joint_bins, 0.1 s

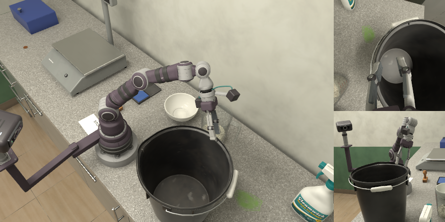R joints -51 36 -39 40 -21 84 20, 332 155 1222, 51 -15 -85, 30 -89 34, 28. Camera 606 -292 1891, -48 45 -75, 67 74 1

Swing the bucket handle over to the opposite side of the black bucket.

115 136 107 132 124 117 130 77
